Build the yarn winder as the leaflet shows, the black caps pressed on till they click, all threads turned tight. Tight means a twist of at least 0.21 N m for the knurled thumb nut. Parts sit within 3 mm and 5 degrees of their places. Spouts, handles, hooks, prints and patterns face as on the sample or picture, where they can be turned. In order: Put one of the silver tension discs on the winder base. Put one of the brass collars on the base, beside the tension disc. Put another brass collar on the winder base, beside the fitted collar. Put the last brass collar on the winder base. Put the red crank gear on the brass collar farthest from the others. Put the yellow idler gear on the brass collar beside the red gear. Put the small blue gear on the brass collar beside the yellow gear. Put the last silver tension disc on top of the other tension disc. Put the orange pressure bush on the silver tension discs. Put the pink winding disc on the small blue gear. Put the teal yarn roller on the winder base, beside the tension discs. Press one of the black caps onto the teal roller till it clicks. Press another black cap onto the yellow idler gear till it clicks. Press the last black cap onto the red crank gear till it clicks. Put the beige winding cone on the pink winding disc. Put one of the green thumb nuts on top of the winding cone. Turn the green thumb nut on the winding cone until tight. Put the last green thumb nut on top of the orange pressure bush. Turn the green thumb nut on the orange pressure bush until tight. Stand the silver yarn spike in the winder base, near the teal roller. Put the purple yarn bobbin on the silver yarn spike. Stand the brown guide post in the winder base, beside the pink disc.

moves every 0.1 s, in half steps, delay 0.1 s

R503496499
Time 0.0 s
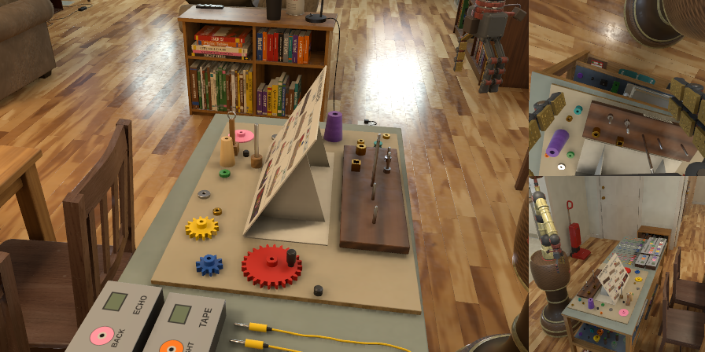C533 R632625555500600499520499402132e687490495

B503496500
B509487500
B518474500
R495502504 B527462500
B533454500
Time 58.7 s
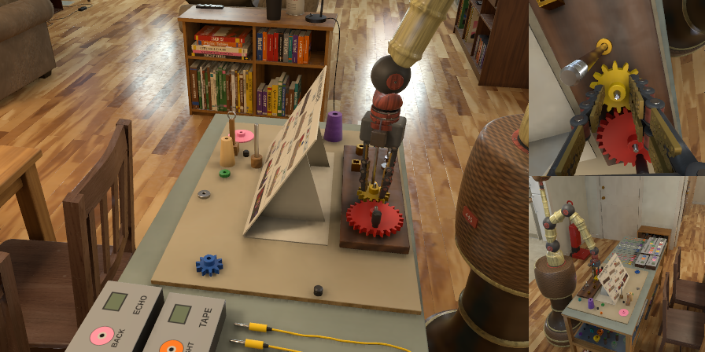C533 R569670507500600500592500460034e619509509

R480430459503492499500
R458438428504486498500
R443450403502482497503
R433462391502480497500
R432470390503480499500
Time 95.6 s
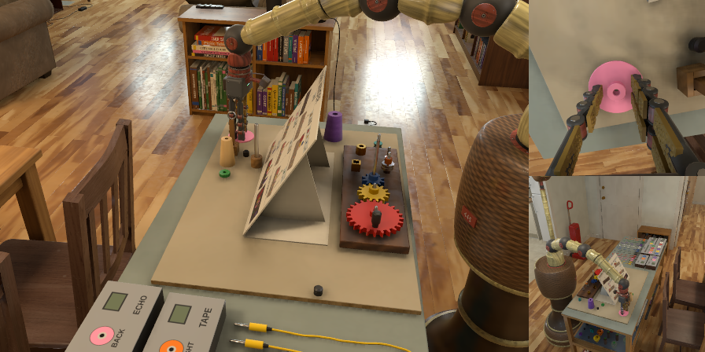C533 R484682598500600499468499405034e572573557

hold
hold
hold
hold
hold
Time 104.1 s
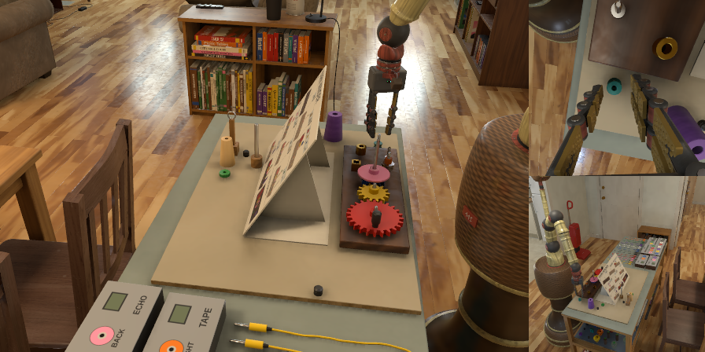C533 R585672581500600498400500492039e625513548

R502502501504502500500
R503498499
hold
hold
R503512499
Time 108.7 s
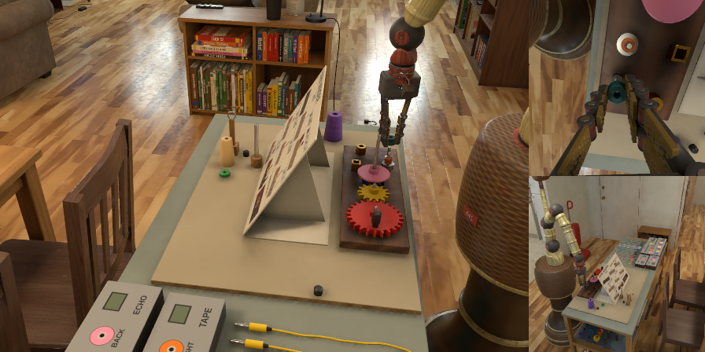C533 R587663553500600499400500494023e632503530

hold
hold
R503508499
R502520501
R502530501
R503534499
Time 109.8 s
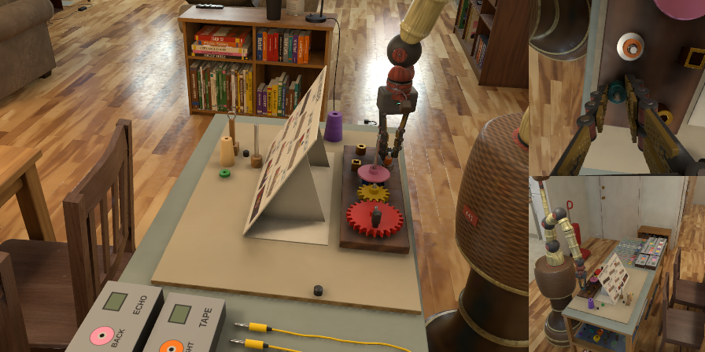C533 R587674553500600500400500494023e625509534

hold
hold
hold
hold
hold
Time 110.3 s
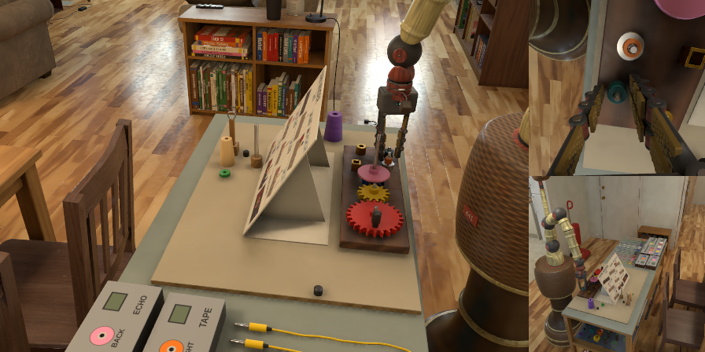C533 R587674553500600500400500494036e625509534

hold
R501472498
R499444502
R489426515500496500500
R479428529498492499500
R450442559500484500500
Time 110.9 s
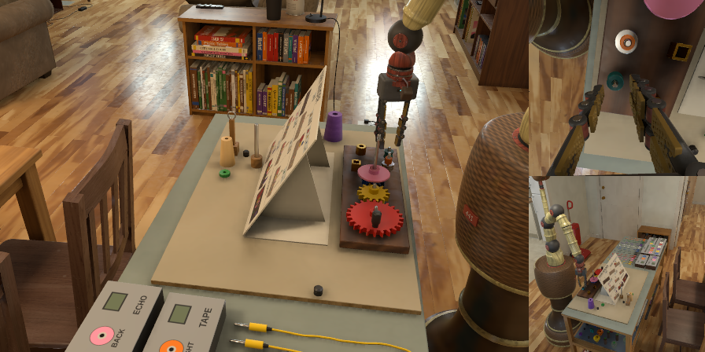C533 R586663555500600500400500492036e631504531

R428460586500476500497
R417476602500472500500
R413482605500470500500
R412484602500470500500
R411488596502470501500
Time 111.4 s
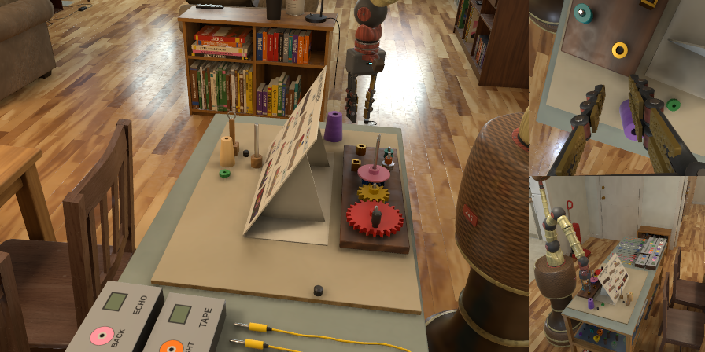C533 R564655580501600498405500468033e622508542

R404498588503470502500
R401510577503470502500
R413538556502476501500
R434568536502482501500
R465586512502488504500
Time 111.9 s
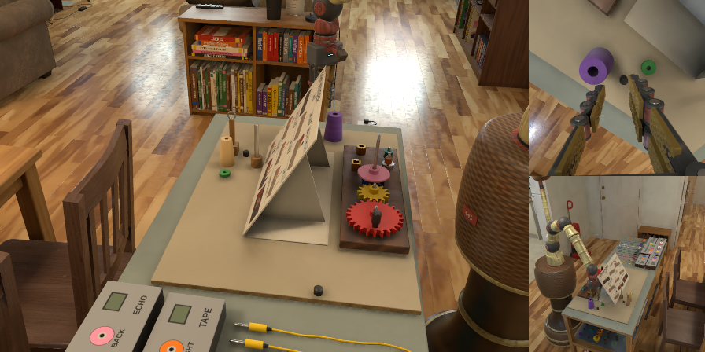C533 R542660597501600498415500448033e609520553

R489580499
R502550492
R503520495
hold
R504500498500500500500
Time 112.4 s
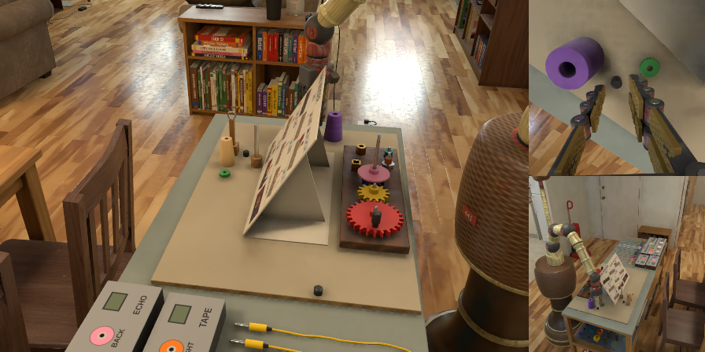C533 R539674598500600500417500445033e601531557

hold
hold
R504514498
R505532496
R505538496
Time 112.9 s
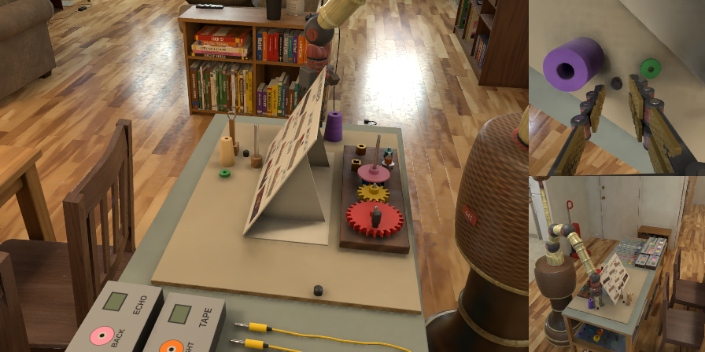C533 R539678598500600499417500445033e600533558

R501526498
R501512498
hold
hold
R503494499500500500475
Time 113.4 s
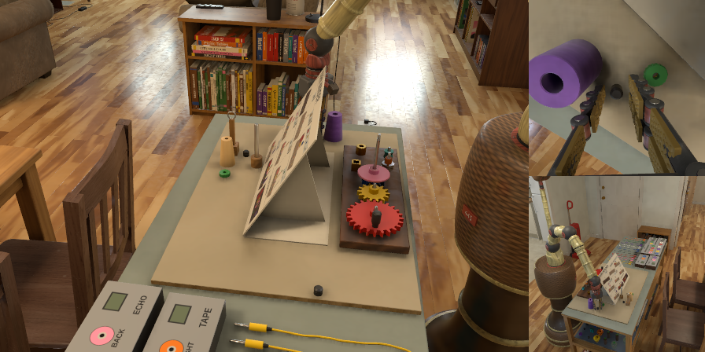C533 R539682598500600499417500445033e598535559

hold
hold
hold
hold
hold
hold
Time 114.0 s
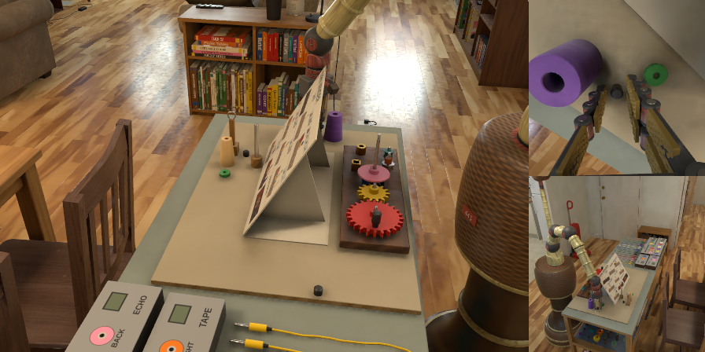C533 R539682598500600499417500445024e598536559

hold
hold
hold
hold
hold
R501468498
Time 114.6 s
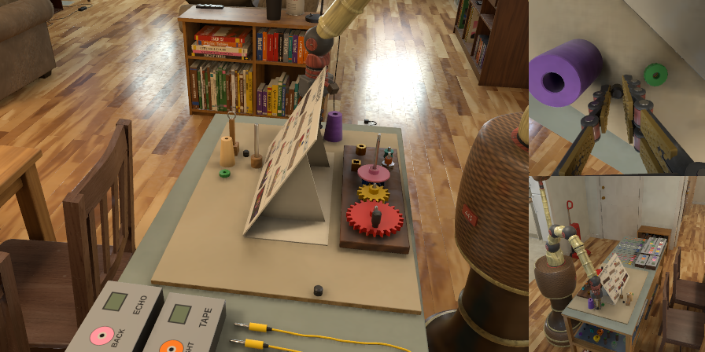C533 R539682598500600499417500445016e598535559

R502436497502498501500
R506402494502496501500
R517392487500496500500
R537396480498496499500
R563416467
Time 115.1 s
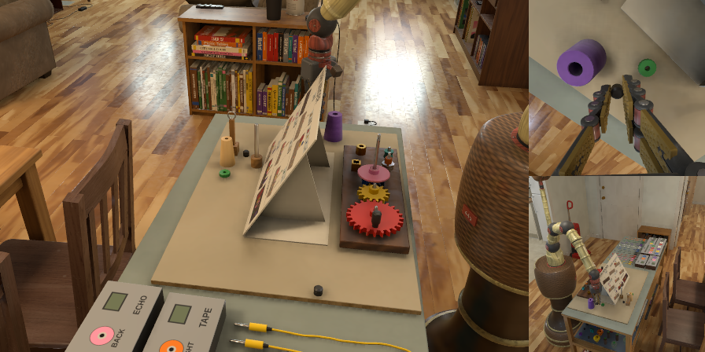C533 R541663597499600500418499443016e608521552

R585446452
R595472439
R595494425
R588504419
R583510411499502497500
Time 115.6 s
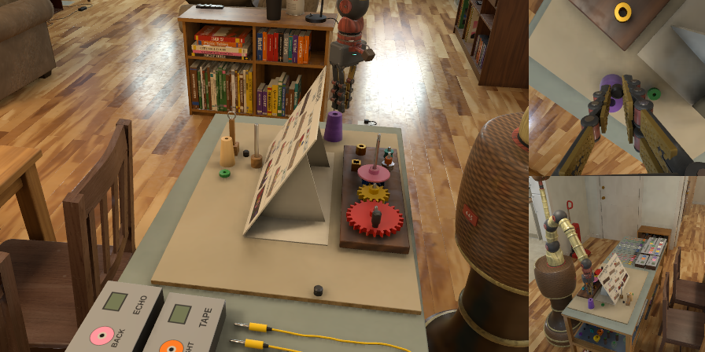C533 R562654582499600500418499442016e623508541

R579512409
R577514408498502499500
R575518412498504499500
R566526420
R554528434
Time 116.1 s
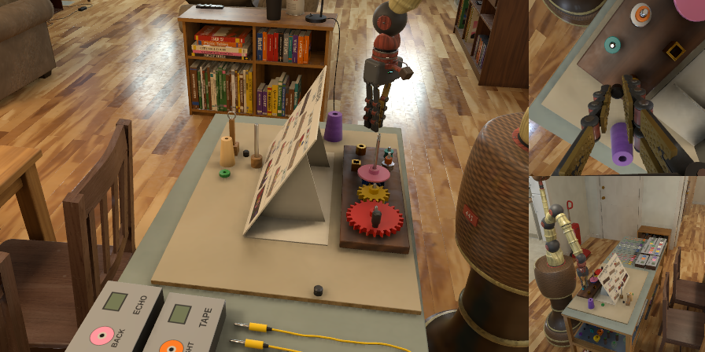C533 R582659560500600500417500444016e632503531

R534520460
R513506485
R504500498
hold
hold
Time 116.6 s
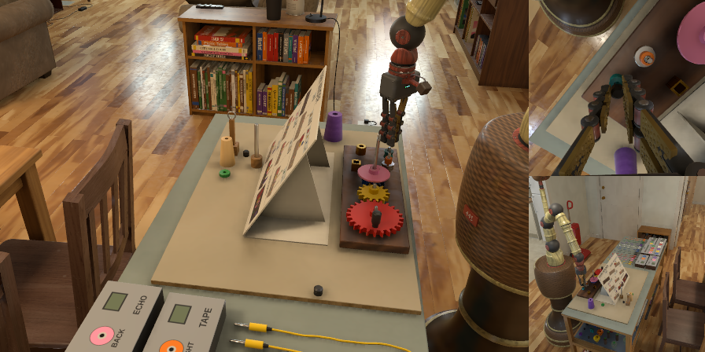C533 R587663553501600500417500444016e633503529

hold
R503506499
R503516499499502502500
R503520499
R502518501
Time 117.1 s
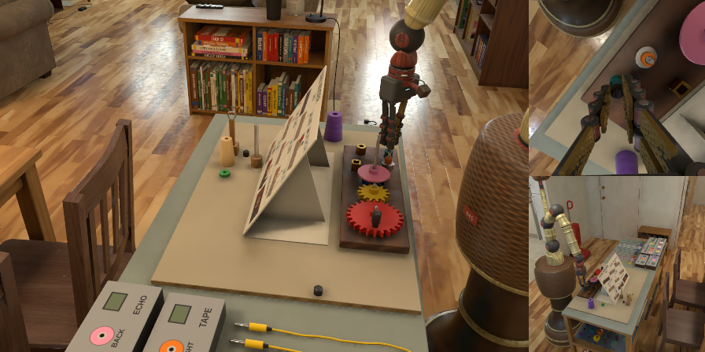C533 R587666553500600499416500445016e631505531

R503516499
R501516498
R502518497
R502524497
R503524499
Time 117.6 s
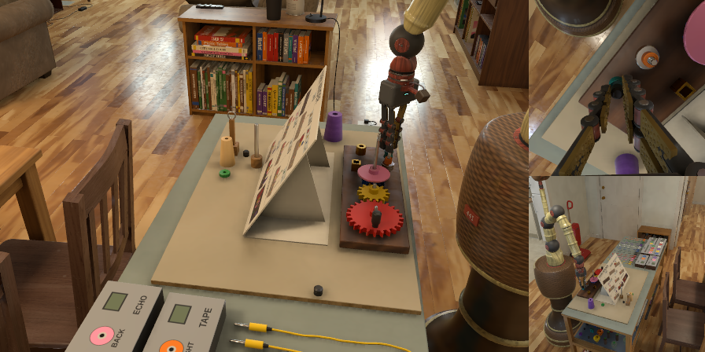C533 R587668553500600500416499445016e629506532

hold
hold
hold
R504504498
R504496498
R504494498
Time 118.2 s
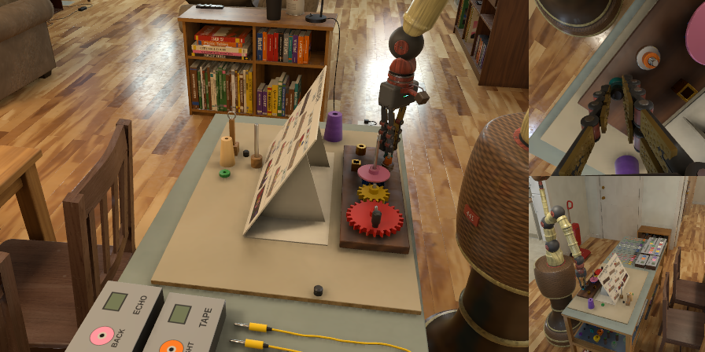C533 R587669553500600500416500445016e628507532

hold
hold
R503496499
R503498499
hold
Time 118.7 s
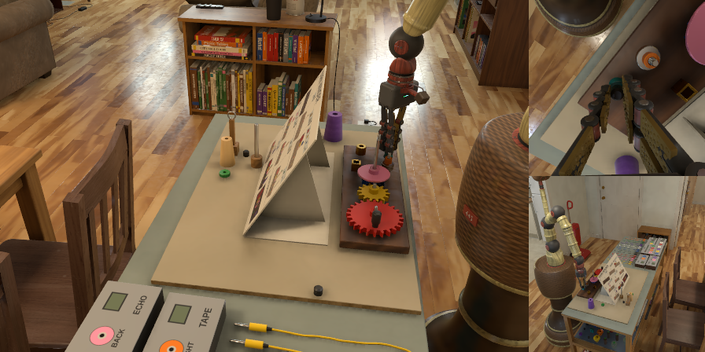C533 R587669553500600499416499445016e629506532

hold
R504498498500500500512
hold
hold
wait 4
R500498500
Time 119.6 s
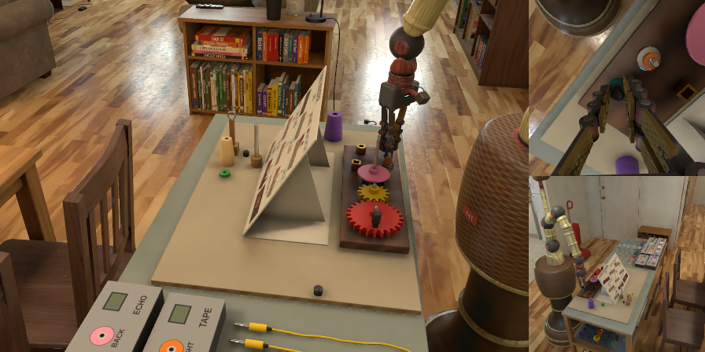C533 R587669553500600499416499445025e629506532

R500498500
hold
hold
hold
R501474498
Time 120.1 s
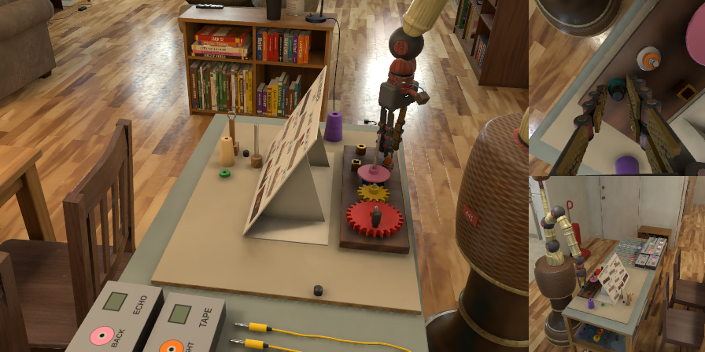C533 R587669553500600499416499445028e629506532

R498454503500498500500
R481440526500492500500
R462444550500486500500
R435458578500478500500
R421476595501474498500
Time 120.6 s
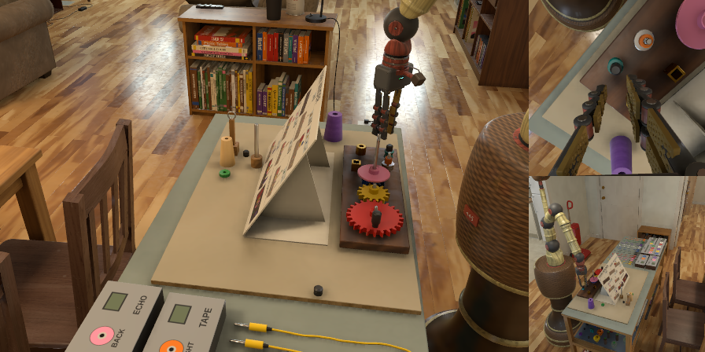C533 R580657562500600499422499438028e632503533

R413492605501470498500
R411496604500470500503
R411496596502470501500
R405496586502470501500
R392496568503472502500
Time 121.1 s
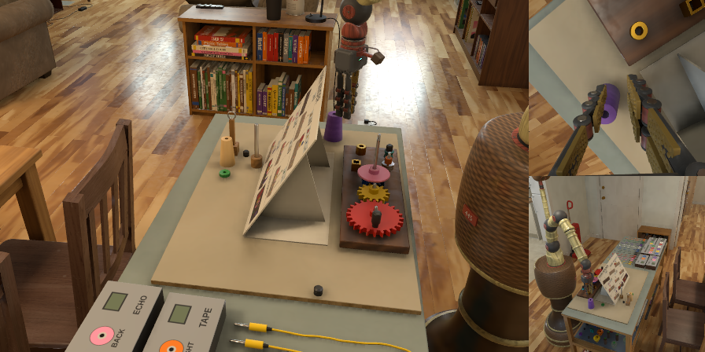C533 R559657585501600498439499421031e619511544

R381498552502472504500
R371502528502474504500
R369504508501474503500
R368506489501476503500
R371510475502476504500
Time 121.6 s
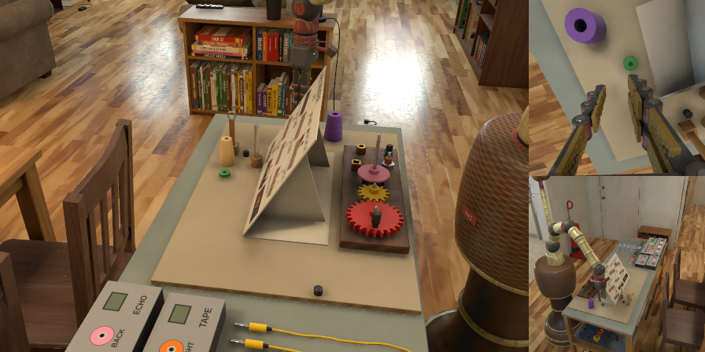C533 R527658595501600499460499409031e601525552

R380520452502474504500
R392530431501472503500
R406540414501472503500
R416546409501472503500
R434548419501476503500
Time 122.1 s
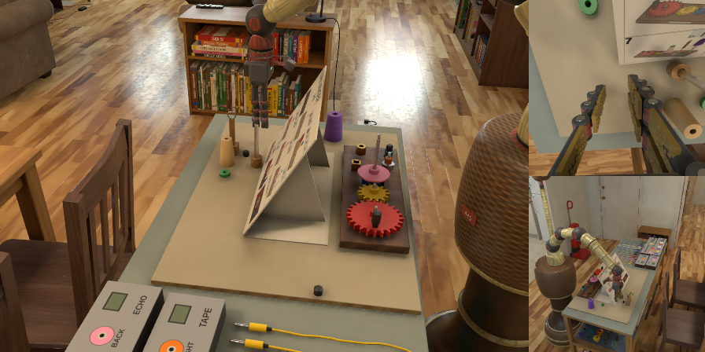C533 R496667578501600500485500401031e581544545

R450544435501482503500
R473528462
R492512482
hold
R504496498499498502500
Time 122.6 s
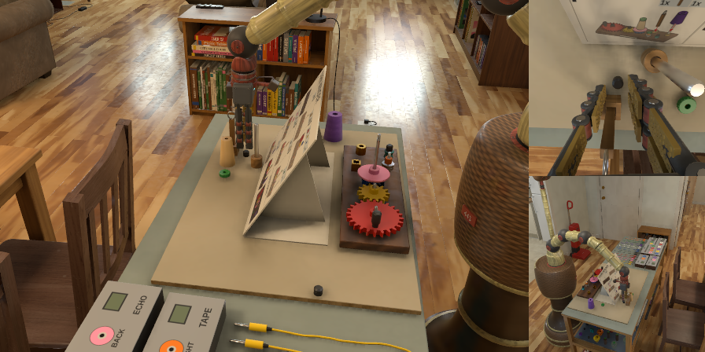C533 R489674570500600500492500400031e575551541

hold
hold
R502516497
R502534497
R505542496
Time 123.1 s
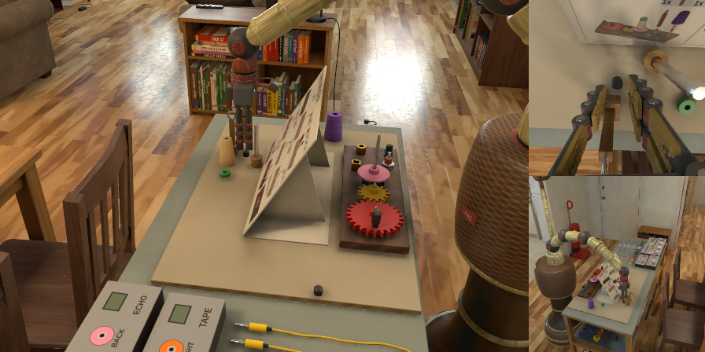C533 R489678569500600500493500400031e574553542

R501530498
R503512499
R504500498
hold
hold
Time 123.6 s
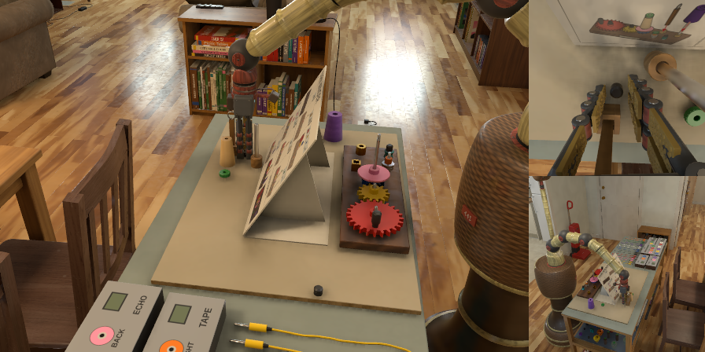C533 R489682569500600500493500400031e574556542

R503496499500502500477
hold
hold
hold
hold
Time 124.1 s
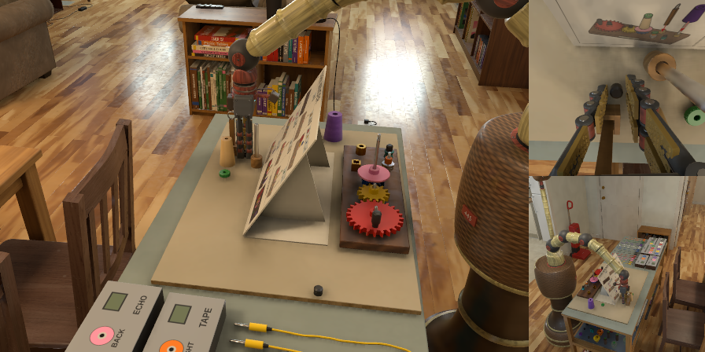C533 R489682569500600500492500400018e574556542

hold
hold
hold
hold
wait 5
R505466499500498500500
